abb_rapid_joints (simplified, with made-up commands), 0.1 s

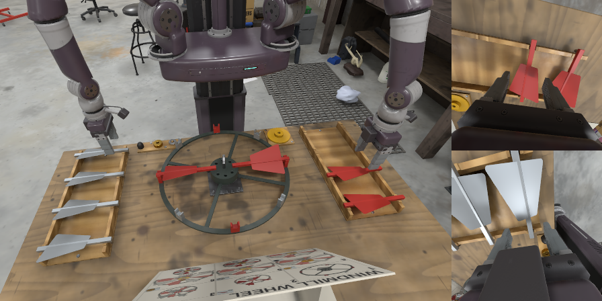R joints 60 31 46 104 -18 0 49, 199 -427 83, 0 0 -100, -100 1 0, 68. L joints 30 50 18 91 1 21 -121, 421 392 105, 1 -1 -100, 100 0 1, 68. Torso joints 875. Base. Camera 876 -111 672, -70 9 -71, 15 99 -2
T_ROB_R: MoveAbsJ [60.0,30.6,46.1,103.7,-18.0,-0.2,48.6], v10, fine, tool0;
T_ROB_R: g_MoveTo 68.0;
T_ROB_L: MoveAbsJ [29.7,49.6,18.4,90.6,1.2,21.3,-121.1], v10, fine, tool0;
T_ROB_L: g_MoveTo 68.1;
Set_torso [875.2];
Set_base [0.0,0.0,0.0];

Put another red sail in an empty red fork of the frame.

T_ROB_R: MoveAbsJ [60.0,30.5,46.2,103.6,-18.0,-0.1,48.6], v10, fine, tool0;
T_ROB_L: MoveAbsJ [32.3,53.8,17.4,86.0,-0.3,22.0,-122.3], v300, fine, tool0;
